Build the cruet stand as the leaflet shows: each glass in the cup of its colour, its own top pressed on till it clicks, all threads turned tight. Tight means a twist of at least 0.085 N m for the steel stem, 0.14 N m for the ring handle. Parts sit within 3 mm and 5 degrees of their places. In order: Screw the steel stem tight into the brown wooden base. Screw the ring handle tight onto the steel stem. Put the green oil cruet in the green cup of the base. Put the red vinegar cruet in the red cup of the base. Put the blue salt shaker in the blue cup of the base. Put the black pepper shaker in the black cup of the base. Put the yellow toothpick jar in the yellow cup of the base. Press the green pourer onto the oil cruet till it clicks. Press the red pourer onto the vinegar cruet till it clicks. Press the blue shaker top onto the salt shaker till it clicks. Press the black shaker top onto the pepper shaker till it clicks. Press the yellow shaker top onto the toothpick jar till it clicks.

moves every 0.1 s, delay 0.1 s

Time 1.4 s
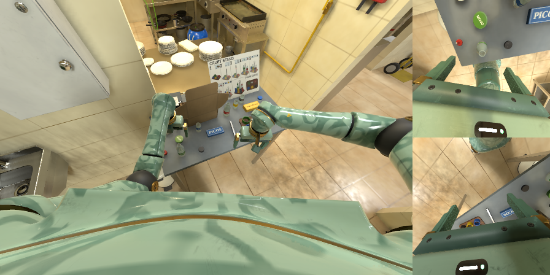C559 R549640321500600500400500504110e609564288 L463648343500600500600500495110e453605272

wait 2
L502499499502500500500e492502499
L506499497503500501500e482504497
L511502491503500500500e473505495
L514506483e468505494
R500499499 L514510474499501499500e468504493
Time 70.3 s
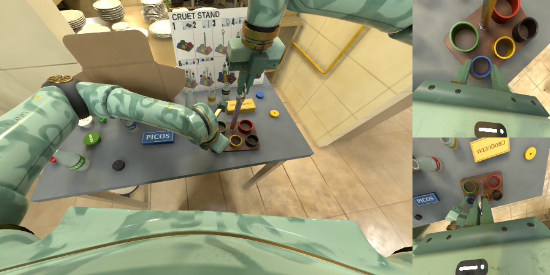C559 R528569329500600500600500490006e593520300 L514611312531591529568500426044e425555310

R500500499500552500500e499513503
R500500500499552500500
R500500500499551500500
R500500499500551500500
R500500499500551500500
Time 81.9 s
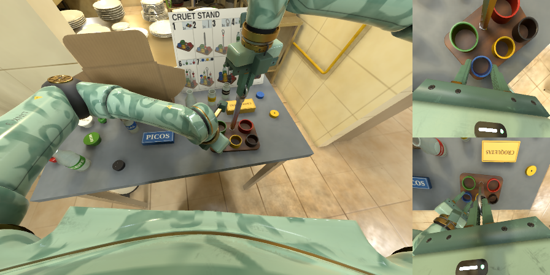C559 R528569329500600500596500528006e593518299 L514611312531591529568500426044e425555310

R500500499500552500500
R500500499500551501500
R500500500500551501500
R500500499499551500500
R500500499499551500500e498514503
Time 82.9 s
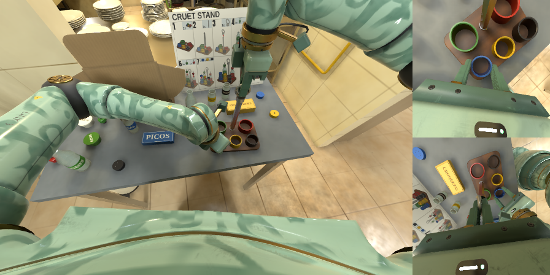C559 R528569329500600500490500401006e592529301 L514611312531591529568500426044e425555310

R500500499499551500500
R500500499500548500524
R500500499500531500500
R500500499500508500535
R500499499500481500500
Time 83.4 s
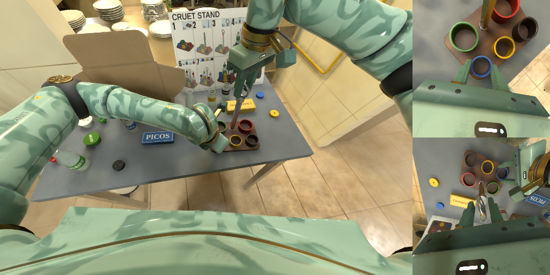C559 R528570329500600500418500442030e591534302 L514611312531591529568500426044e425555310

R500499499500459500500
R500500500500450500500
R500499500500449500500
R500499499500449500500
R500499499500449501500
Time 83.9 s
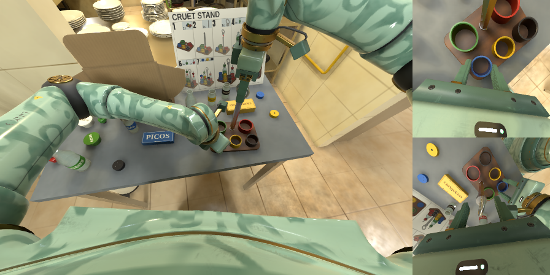C559 R528570329500600500484500401056e592528301 L514611312531591529568500426044e425555310

R500499500501449501500
R500500500501449500500
R500499499500449500500
R500499499500449500500
R500499499501449500500
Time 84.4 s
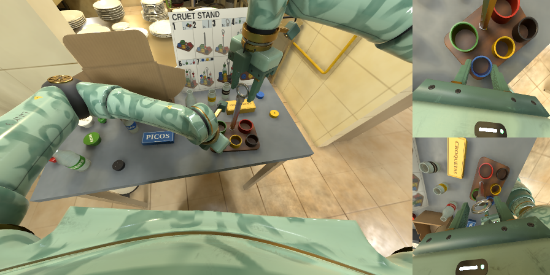C559 R528570329500600500566500425056e593523300 L514611312531591529568500426044e425555310

R500499499501449500500e500495499
R500499500501448500500
R500500500500449500483
R500499499500449500500
R500499499500452500460
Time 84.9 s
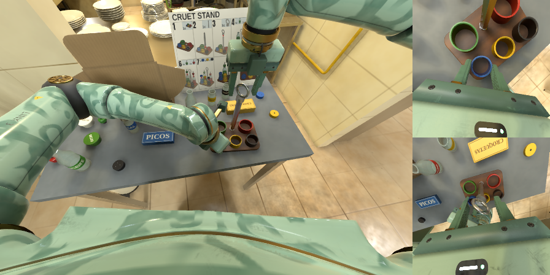C559 R528570330500600500599500513054e593519300 L514611312531591529568500426044e425555310

R500499500501469500460
R500500500501492500500
R500500500500519500500
R500500500500541500500
R500500500500550500500
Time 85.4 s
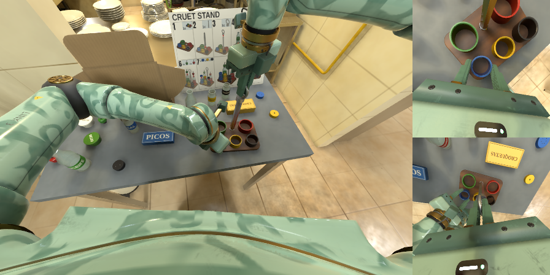C559 R528570329500600500589500546006e593517299 L514611312531591529568500426044e425555310

R500500499500551501500
R500500499500552500500
R500500500500552500500
R500500500500551500500
R500500500499551500500
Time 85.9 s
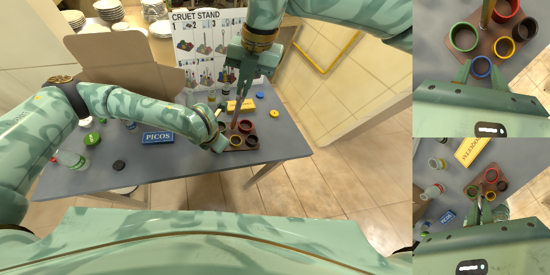C559 R528570330500600500583500444006e593522300 L514611312531591529568500426044e425555310

R500500499499551500500
R500500499500551501500
R500500499500551501500e500515502
R500500499499551501500
R500500499499552500500
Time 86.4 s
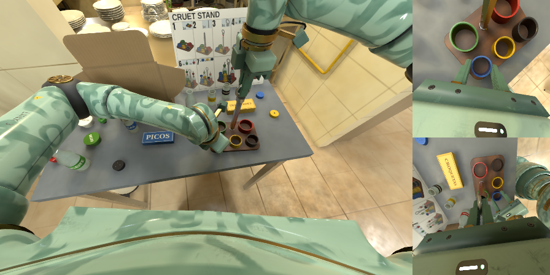C559 R527569329500600500499500400006e592529301 L514611312531591529568500426044e425555310

R500500499500551500500
R501500499500551500500
R501500499499547500500
R500500499500530500500
R500501499500510500500
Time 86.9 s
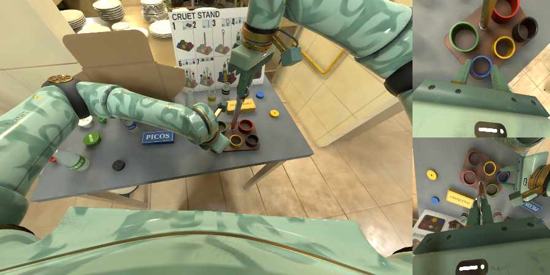C559 R528569329500600500420500439006e591534302 L514611312531591529568500426044e425555310

hold
hold
R500499499500500500500
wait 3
R500500499500501500524
R500500500500498500540
R500500500500479500540
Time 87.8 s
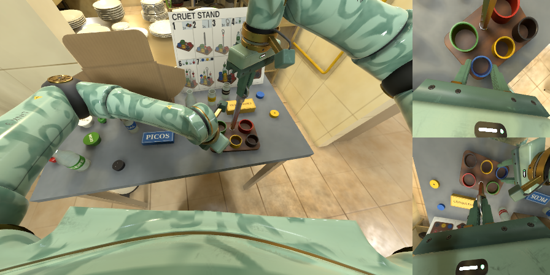C559 R527569329500600500418500443006e591534302 L514611312531591529568500426044e425555310

R500500499500459500520
R500500499500450500500
R500499500500449500500
R500499500501450500500
R500499499501449501500
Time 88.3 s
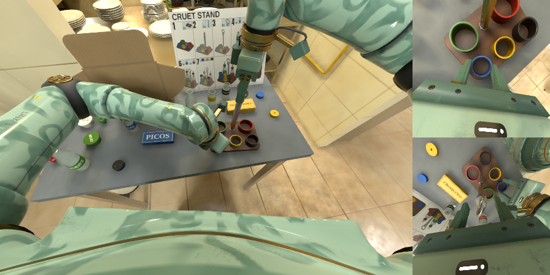C559 R527570329500600500474500403057e592529302 L514611312531591529568500426044e425555310

R500499499500448500500
R500499500500448500500
R500499500500449500500
R500499499501450500500
R500499499501449500500
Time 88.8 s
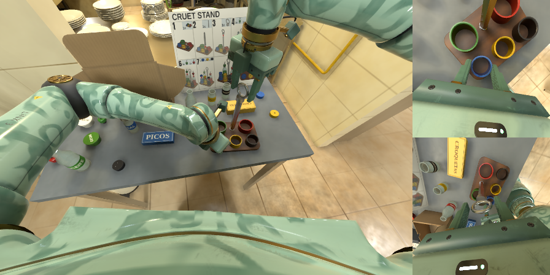C559 R528570329500600500566500425057e593523300 L514611312531591529568500426044e425555310

R500500499500449500500
R500500500500449500500
R500499500501449500483
R500499499501449500500
R500499499500452500460
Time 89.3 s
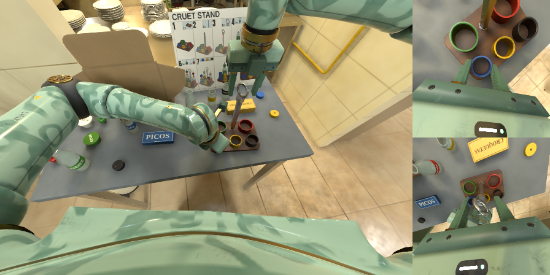C559 R528570329500600500597500523057e593517299 L514611312531591529568500426044e425555310

R500499500500469500460
R500500500500492500460
R500499499500519500482
R500499499500541500500
R500499500500550500500e500512503
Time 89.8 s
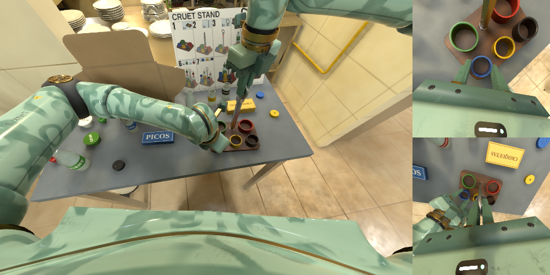C559 R528570329500600500589500546007e593516299 L514611312531591529568500426044e425555310

R500500500500552500500
R500500499500551500500
R500500499500551500500
R500500499500551501500
R500500500500552501500
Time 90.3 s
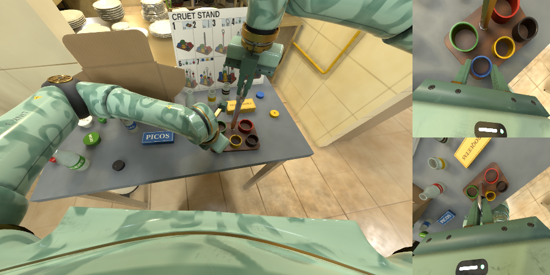C559 R528570329500600500583500444006e593522300 L514611312531591529568500426044e425555310

R500500499499551500500
R500500499499551500500
R500500499499552500500
R500500499500551500500
R500500499500551500500
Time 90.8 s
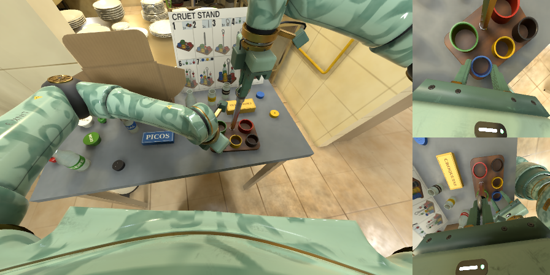C559 R528570329500600500499500400006e593528301 L514611312531591529568500426044e425555310

R500500500500551501500
R500500500500551501500
R500500499500548500524
R500500499500531500500
R500500499500508501540
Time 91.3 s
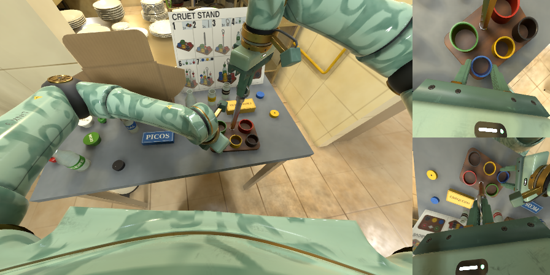C559 R527570329500600500420500440006e592533302 L514611312531591529568500426044e425555310

R500500499500481501540
R500500500500459500540
R500500500500450500540
R500499499500448500526
R500499499501449500500
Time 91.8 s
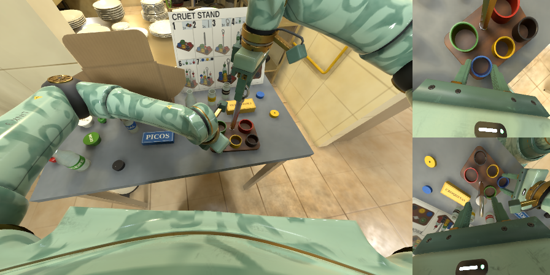C559 R527570329500600500456500410046e592530302 L514611312531591529568500426044e425555310

R500499500501449500500
R500499500500450500500
R500499499500449500500
R500499499501449500500e502493498
R500499499501449500500
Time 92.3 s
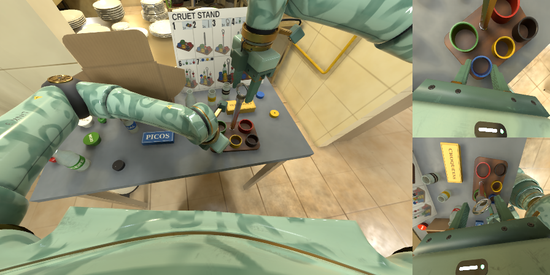C559 R528570329500600500559500419056e593523300 L514611312531591529568500426044e425555310

R500499500500449500500
R500500500500449500500
R500500499501449500500
R500499499501449500483
R500499500500448500500
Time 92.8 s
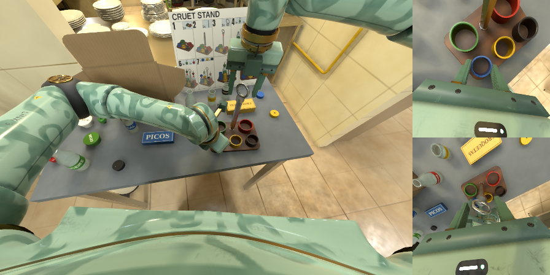C559 R528570329500600500600500504056e593518299 L514611312531591529568500426044e425555310

R500499500500452500460
R500499500500470500460
R500500499500492500500
R500500499500519500500
R500500499500541500500
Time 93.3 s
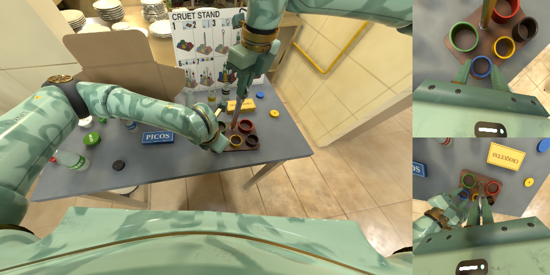C559 R527570329500600500583500556006e593516299 L514611312531591529568500426044e425555310

R500500499500550500500
R500500499500552500500
R500500499500551500500
R500500499500551501500e502514502
R500500499500551501500
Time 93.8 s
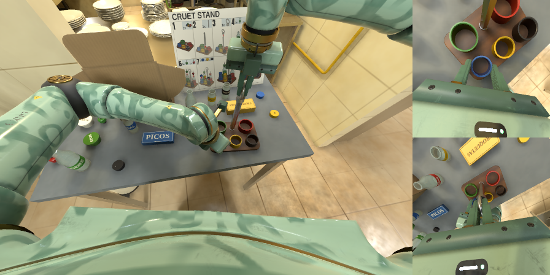C559 R527570329500600500596500471006e593519300 L514611312531591529568500426044e425555310

R500500499499551500500
R500500499499551500500
R500500499499551500500
R500500499499551501500
R500500499500551501500
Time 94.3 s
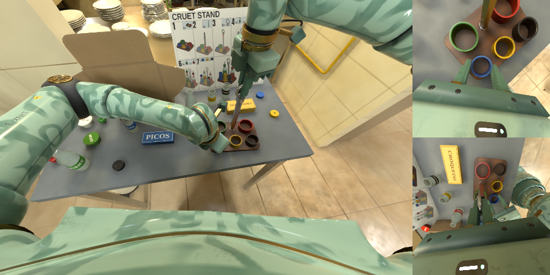C559 R528570329500600500519500402006e593526301 L514611312531591529568500426044e425555310

R500500499500552500500
R500500500499552500500
R500500500500551500500
R500500499500547500500
R500500499500529500500
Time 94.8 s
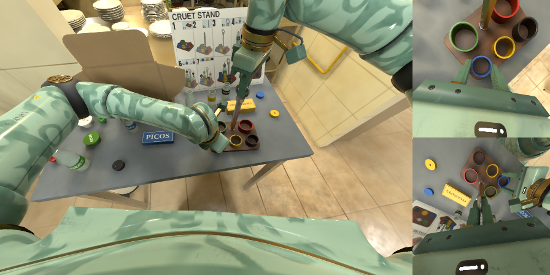C559 R528570329500600500429500429006e592532302 L514611312531591529568500426044e425555310

R500500500500510500500
hold
hold
R500500500500501501524
R500500500500498501540
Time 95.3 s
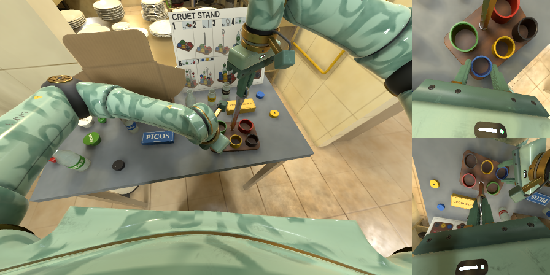C559 R528570329500600500418500442006e592533302 L514611312531591529568500426044e425555310

R500500499500480500532
R500499499500460500500
R500499499501450500500
R500500499501448500500
R500499500500448500500
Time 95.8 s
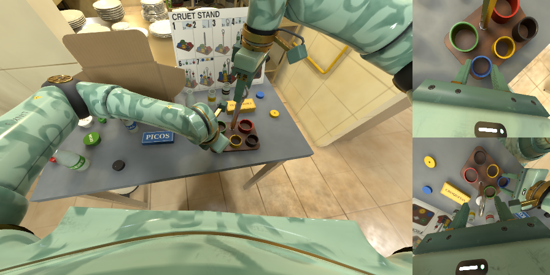C559 R528570329500600500456500410056e593530301 L514611312531591529568500426044e425555310

R500499500500449500500
R500499499501449500500
R500499499501449500500
R500499500500449500500
R499500500500449500500
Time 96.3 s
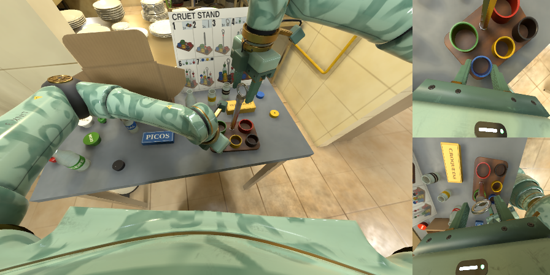C559 R528570329500600500551500414056e593523300 L514611312531591529568500426044e425555310

R499499499501449500500
R500499499501449500500e500495499
R500499500501449500500
R500500500500449500483
R500499499500449500500
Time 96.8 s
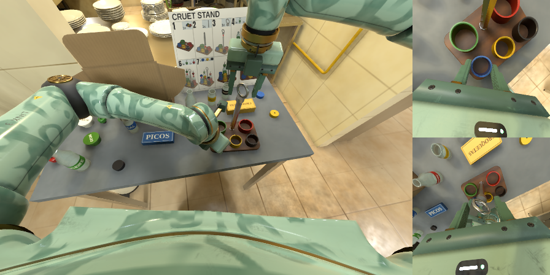C559 R528570329500600500600500504055e593518299 L514611312531591529568500426044e425555310

R500499499500452500460
R500499499501470500460
R500500499500491500500
R500500500500516500500
R500500500500537500500
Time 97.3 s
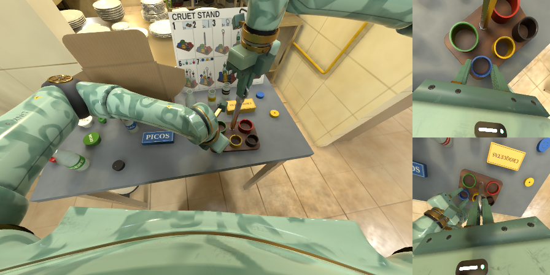C559 R527570329500600500585500553006e593516299 L514611312531591529568500426044e425555310

R500500499500545500500
R500500499500546500500
R500500499500545500500
R500500499500546501500
R500500500500546501500
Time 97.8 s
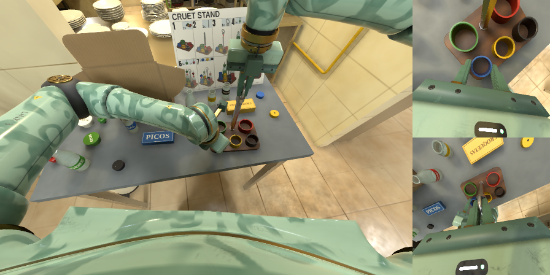C559 R527570329500600500596500471006e593520300 L514611312531591529568500426044e425555310

R500500500499545500500
R500500499499546500500
R500500499500544500500
R501500499500539500500
R500500499499531500500
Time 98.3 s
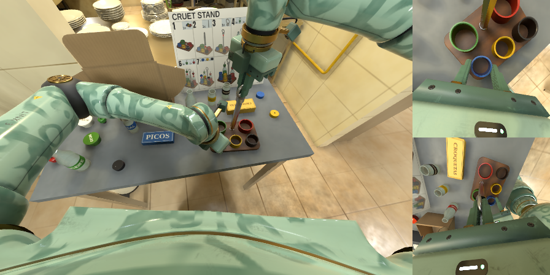C559 R527570329500600500542500409006e593524301 L514611312531591529568500426044e425555310

R500500499500524500500
R500500499500518500500
R501500500500512501500
R500500500500507501500
R500500499500504500500
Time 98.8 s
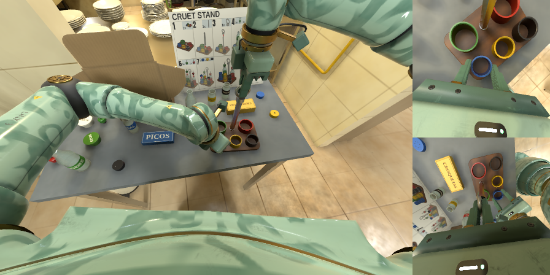C559 R528570329500600500509500400006e593526301 L514611312531591529567500426044e425554310

hold
hold
R500500500500500500523 L500499499500499500511
hold
hold
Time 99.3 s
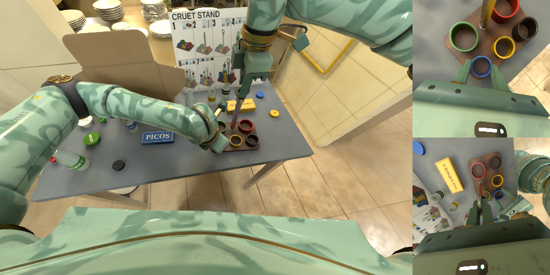C559 R528570329500600500506500400021e593526301 L514611312531591529568500426044e425555310

L500500500500500500500
R500499499
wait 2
R500488499 L499486499
R501476500 L495472498500502500500
R503467501500498500500 L478470495500508501500
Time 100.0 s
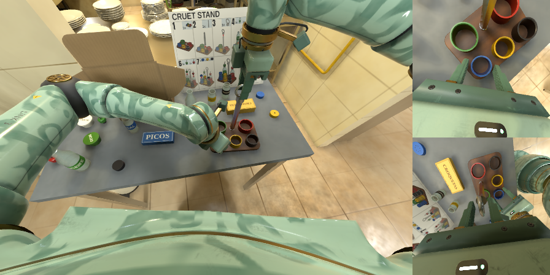C559 R528567329500600500506500400029e593522300 L513606312531591529567500426055e424550311

R507467505500494500500 L459474492499514503500
R517486514500485500500 L446479490498519503500
R528509522500477500516 L440484489498522504500
R533520526500474500500 L438486488499523504500
R532521525500474500500 L437486488499523504500
